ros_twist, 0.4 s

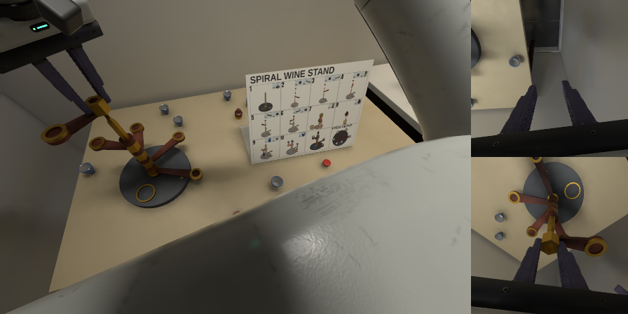R 497 127 325, 26 15 -95, -51 86 0, 30. L 530 470 260, 43 0 -90, 0 100 0, 47. Base. Head -23 57. Camera 134 -27 545, 50 -21 -84, -39 -92 0

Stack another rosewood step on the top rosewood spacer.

right_twist: {linear: {x: 0.000, y: 0.001, z: -0.080}, angular: {x: 0.00, y: 0.00, z: 0.00}}
right_gripper: {position: 0.000}
left_twist: {linear: {x: 0.000, y: 0.000, z: 0.000}, angular: {x: 0.00, y: 0.00, z: 0.00}}
left_gripper: {position: 0.047}
cmd_vel: {linear: {x: 0.000, y: 0.000}, angular: {z: 0.000}}
head: {pan: 0.00, tilt: 0.00}
